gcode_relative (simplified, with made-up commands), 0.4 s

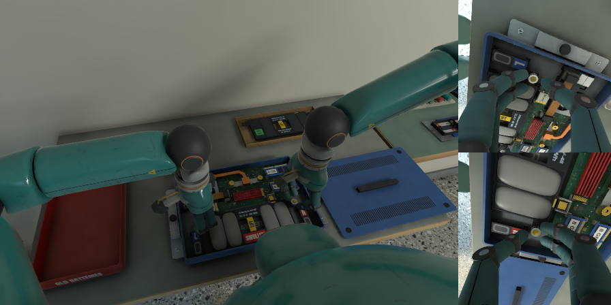R 327 -117 47, 0 1 -100, 95 31 0, 17, tips 0 -18 146, 12 16 146, -12 16 146. L 332 117 51, 0 1 -100, 95 30 1, 18, tips 0 18 145, 12 -17 147, -12 -17 146. Base. Camera 49 127 592, 63 -17 -76, -24 -97 2

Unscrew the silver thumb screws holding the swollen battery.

T1 G91 G1 X-0.1 Y1.5 Z-0.2 A-0.4 B0.6 C-46.9 S18.7
T2 G91 G1 X0.0 Y-1.7 Z0.0 A0.0 B0.2 C-47.3 S18.3
